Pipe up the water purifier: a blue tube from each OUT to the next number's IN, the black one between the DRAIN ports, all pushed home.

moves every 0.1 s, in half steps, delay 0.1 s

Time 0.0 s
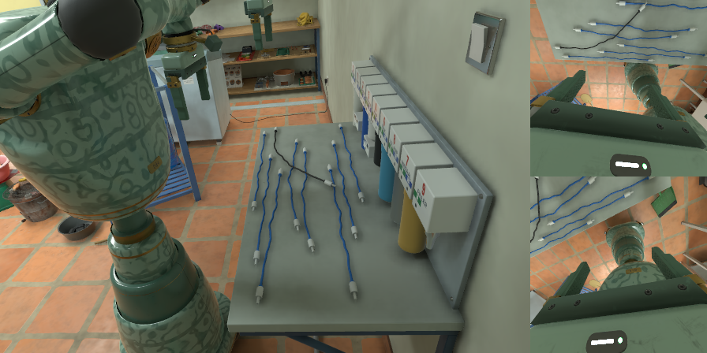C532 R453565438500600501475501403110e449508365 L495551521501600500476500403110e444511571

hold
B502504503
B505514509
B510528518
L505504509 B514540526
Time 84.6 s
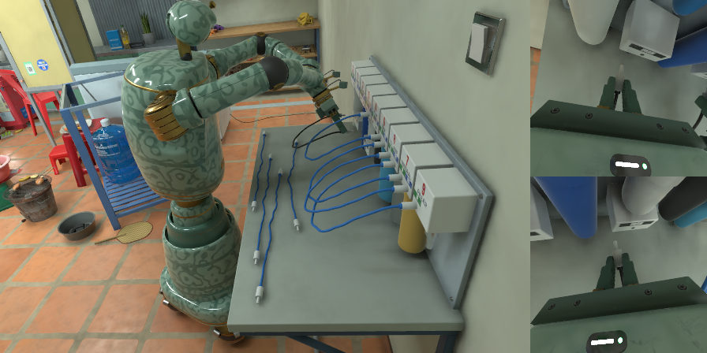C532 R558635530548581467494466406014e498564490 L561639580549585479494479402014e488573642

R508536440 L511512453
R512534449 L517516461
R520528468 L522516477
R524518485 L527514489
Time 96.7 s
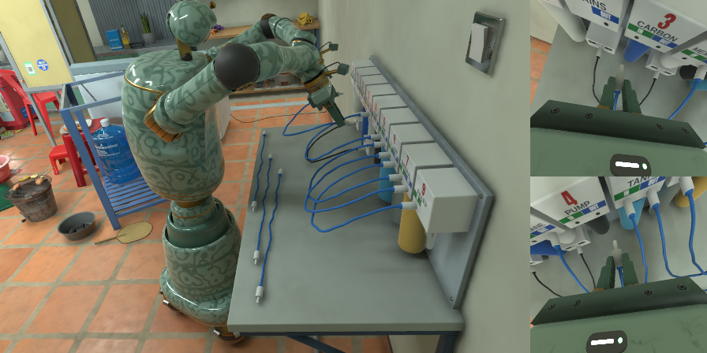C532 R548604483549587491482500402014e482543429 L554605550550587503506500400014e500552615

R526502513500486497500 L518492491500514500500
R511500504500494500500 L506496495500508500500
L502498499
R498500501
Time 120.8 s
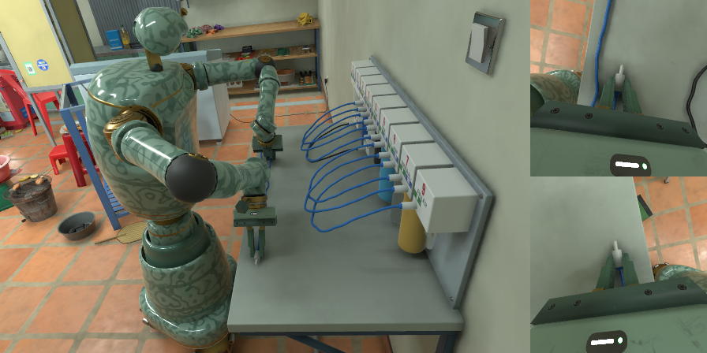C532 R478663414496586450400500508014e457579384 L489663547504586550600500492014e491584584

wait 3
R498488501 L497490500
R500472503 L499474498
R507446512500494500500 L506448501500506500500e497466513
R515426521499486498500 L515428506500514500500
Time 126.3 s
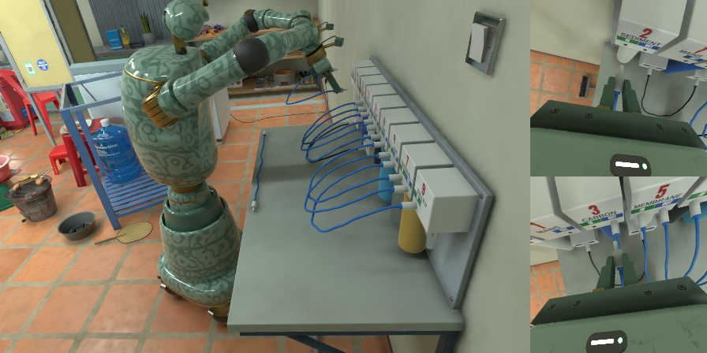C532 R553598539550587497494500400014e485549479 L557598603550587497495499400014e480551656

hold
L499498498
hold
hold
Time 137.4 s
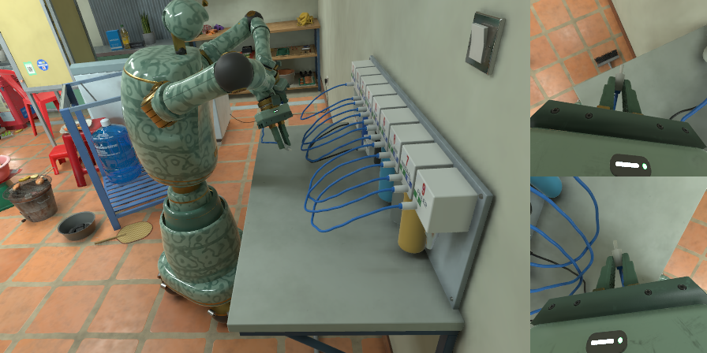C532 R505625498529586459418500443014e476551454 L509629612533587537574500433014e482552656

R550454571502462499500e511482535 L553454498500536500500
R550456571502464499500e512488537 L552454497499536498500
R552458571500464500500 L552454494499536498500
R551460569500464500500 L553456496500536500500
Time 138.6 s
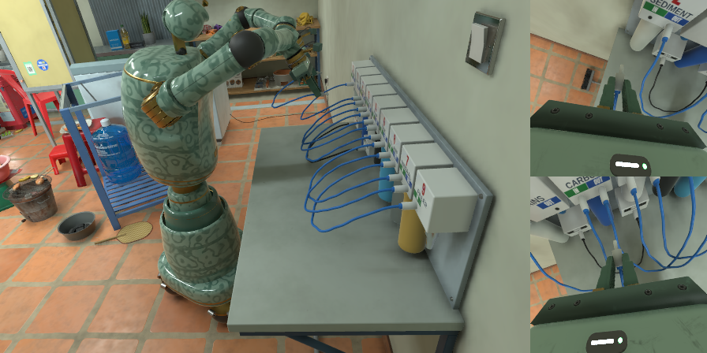C532 R539600543549587491484499401014e483544480 L543600609550587501503500400014e471548665

R520486525502486499500 L519482495500514500500
R509494511502494499500 L507492497
L500496500502502499500
hold
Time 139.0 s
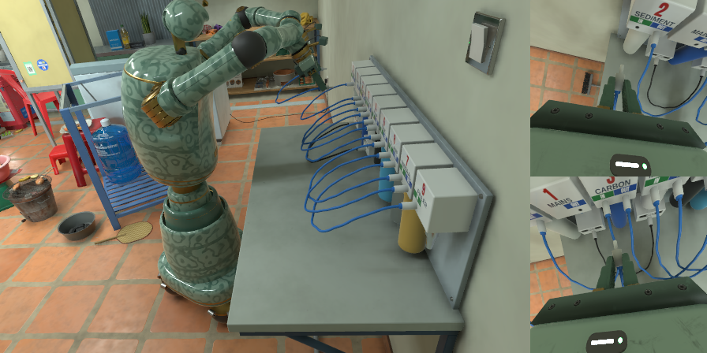C532 R543597548550587497494500400014e484545484 L547597608550587497494500400014e472548664

hold
R499498498
hold
hold
R499498498
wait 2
R497498500
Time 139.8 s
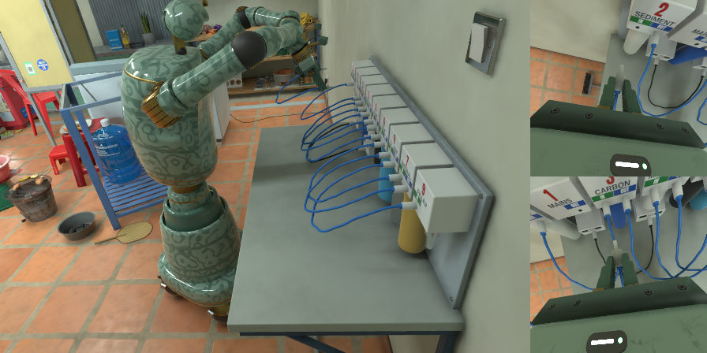C532 R543597547550587497494500400014e484545484 L546597608550587497494500400014e472548664

hold
B501501500
B505503500
B510506500
B515508500
B517509500
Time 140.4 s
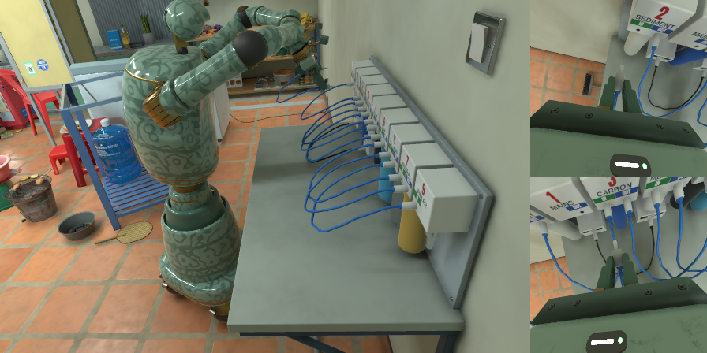C532 R544597548550586497494500400014e486545485 L548597609550586497494500400014e474548665

B518510501
B516509501
B512507500
B507504500
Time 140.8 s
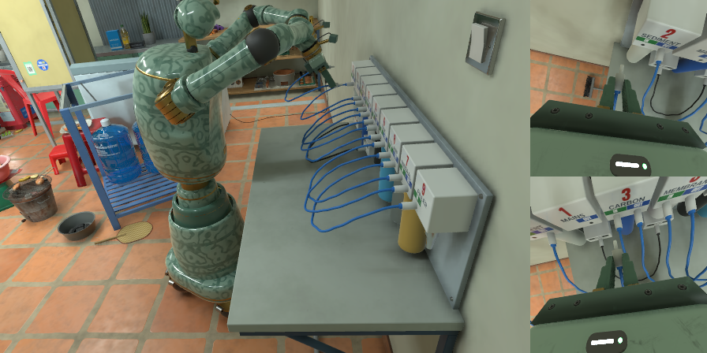C532 R552597552550587497494500400014e494545489 L556597613550587497494500400014e481548669

hold
hold
hold
hold
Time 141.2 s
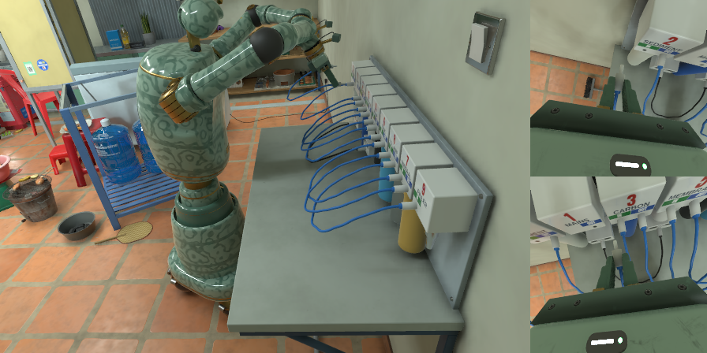C532 R554597553550587497494500400014e496545489 L558597614550587497494500400014e483548670

hold
R503504507 L504504492
R508512517 L508512481
R520526530 L517526463
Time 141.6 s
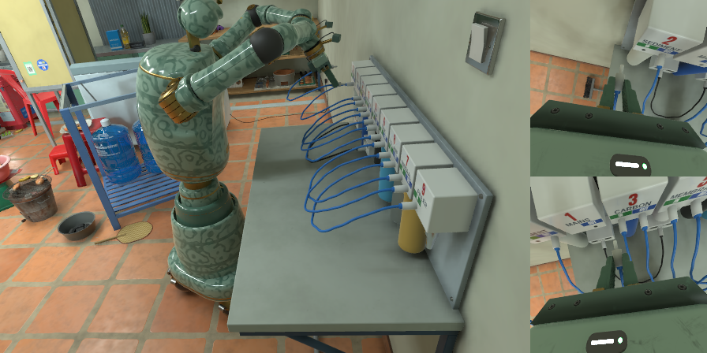C532 R554598554550587497494500400014e496546490 L558598613550587497494500400014e484548669

R531538542 L527536450
R536544541 L531542449
R535540534 L533538458499502498500
R532530520 L531530475
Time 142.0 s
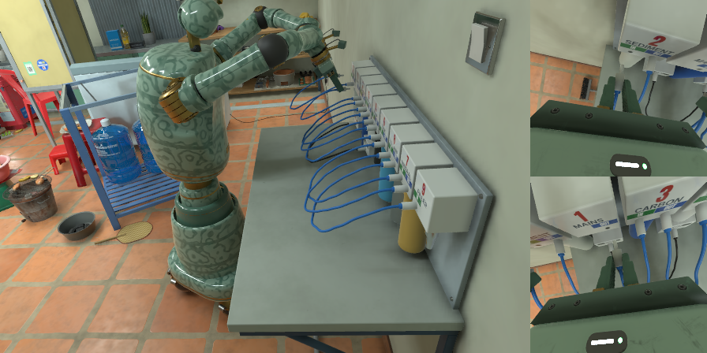C532 R560605561549587497493500400014e499551499 L563605604550587498494501400014e491549662

R531520506 L528520490
R527510499 L526510497
R524504498 L523504497
R524502498500500497500 L524500498499500498500
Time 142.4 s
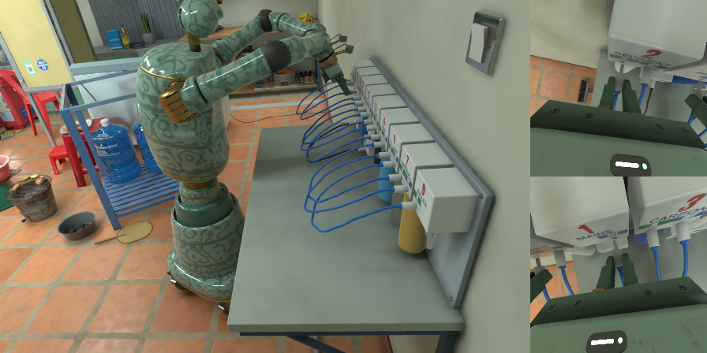C532 R567610564550587497494500400014e501557505 L570610601550587497493500400014e496552657

R524500498499500496500 L526500500500500497500
R530500499 L530500496499500496500
R534502498501498494500 L535502495499500493500
R537502498499498493500 L539502497
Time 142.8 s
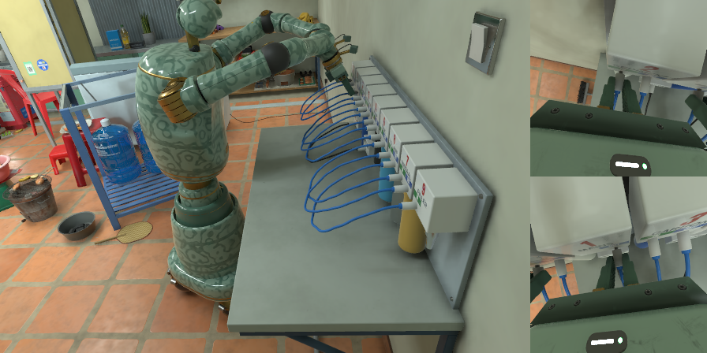C532 R571610563550587496493500400014e501559508 L574610601550587497495500400014e498554654

R541502500499498493500 L544504498499502493500
R536502499 L536504497
R536504499 L536504497498502491500
hold
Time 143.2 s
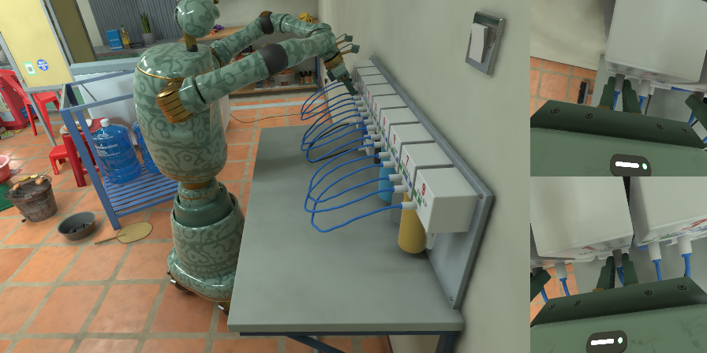C532 R572610563550586496493499400014e501560510 L575610601550587498495500400014e499555652

R534504501 L533504496
R524502501 L523502497498502494500
R513500500502498496500 L512500498499502498500
R501498502502498499500 L500498500
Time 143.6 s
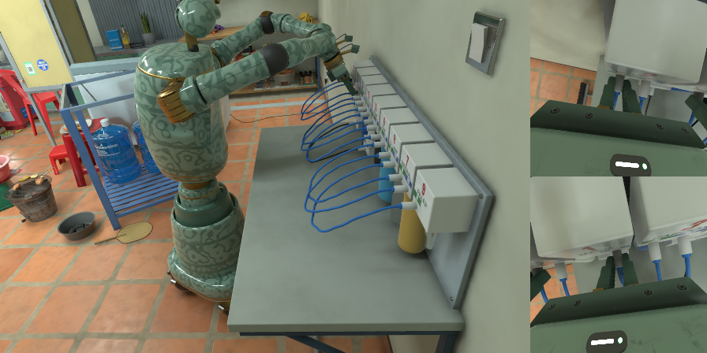C532 R573610563550586496493499400014e501560509 L576610601551586497494500400014e499554653

R493498501501498502500 L492498499500502500500
R491496502 L490496498
hold
hold
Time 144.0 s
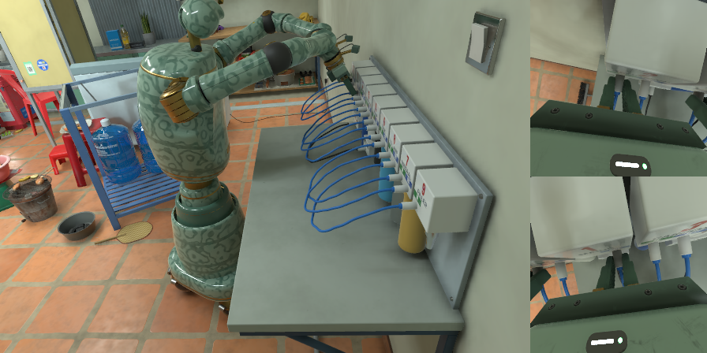C532 R573610563550587496494500400014e501558507 L576610601550586497494500400014e499553654

R493498501500500500512 L492498499498500501512
hold
L492496499
hold
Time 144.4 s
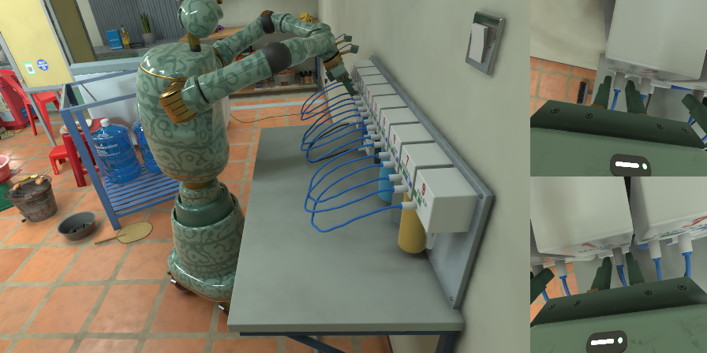C532 R572610563550586496494499400026e501558507 L574610601550586497494500400026e498554655

hold
hold
R496492501 L494494499
R491484502 L490484500
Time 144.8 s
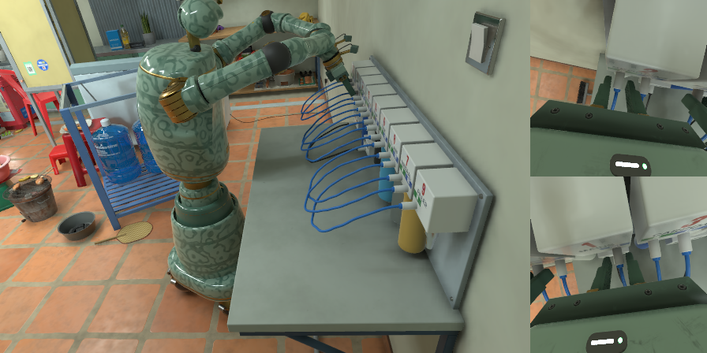C532 R572610563550587496494499400026e501558507 L574610601550587497494500400026e498553655

R480470501 L481470502
R466452499 L467454504
R446446497 L448446509
R428452494 L429450514
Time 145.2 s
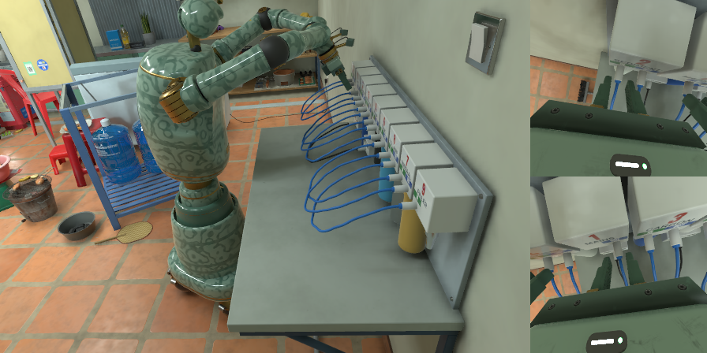C532 R566603563550586497494500400026e500554505 L569603601550587497494500400026e495550657

R416458491 L415458520
R408464492e480460460 L408464520
R411470492501502502500 L413470519
R421476492 L421474517501500502500
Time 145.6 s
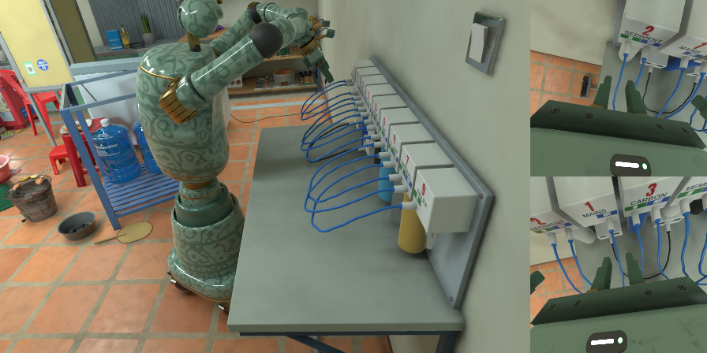C532 R549594562551586497494500400026e496544497 L552594605551586496494499400026e485545666

R437480492 L437480515
R455486495 L456488510
R475494497 L475494505
R492498499 L491498502
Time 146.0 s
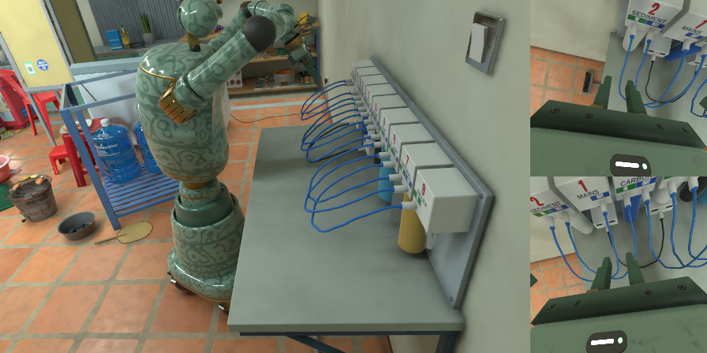C532 R537591561550586497493500400026e492538492 L540591608550586497494500400026e478544672

hold
hold
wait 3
R498500501
hold
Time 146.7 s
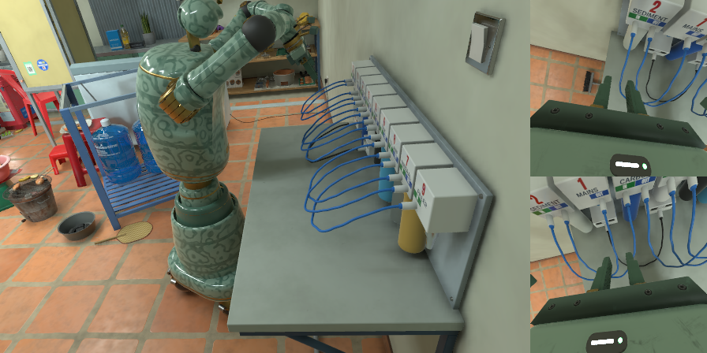C532 R537591561550587497493500400026e492538492 L540591608550587497494500400026e477543673

hold
hold
hold
hold
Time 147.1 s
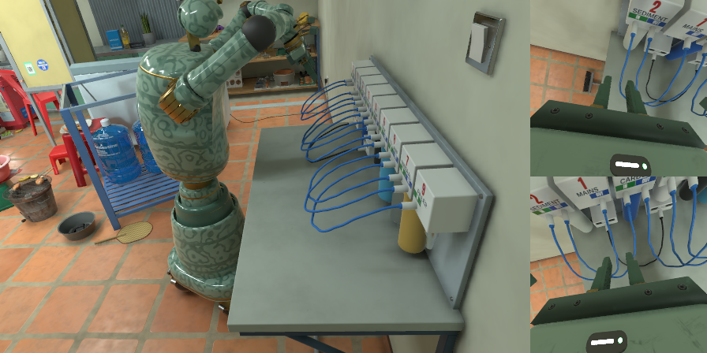C532 R536591561550587497493500400026e492538492 L540591608550587497494500400026e477543673

hold
hold
hold
hold
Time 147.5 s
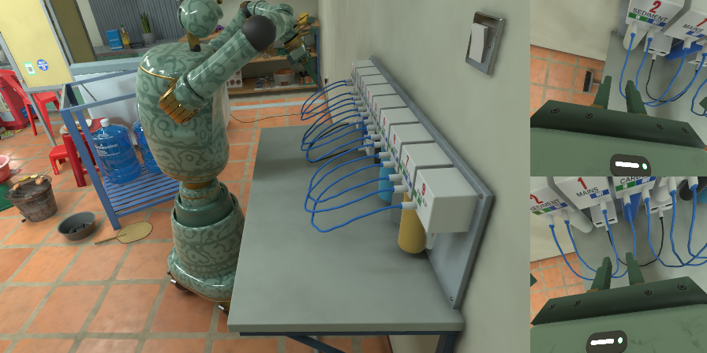C532 R537591561550587497493500400026e492538492 L540591608550587497494500400026e477543673

done
